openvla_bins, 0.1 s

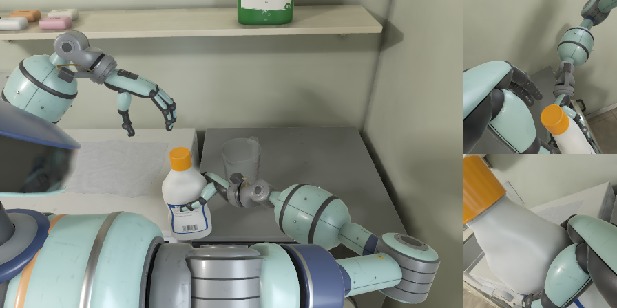R -122 113 919, -88 46 9, -22 -57 80, 55, tips 14 13 124, 20 84 125, 3 83 125, -13 82 121. L -179 -58 794, 16 86 49, -99 16 4, 70, tips 15 -4 125, 21 -89 125, 4 -89 126, -12 -90 122. Camera 775, -3 -81 -59

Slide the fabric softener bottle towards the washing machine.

122 129 127 129 121 122 108 128 128 128 128 128 128 128 128 128 128 128 128 133 130 129 134 130 138 186 128 128 128 128 128 128 128 128 128 128 128 128
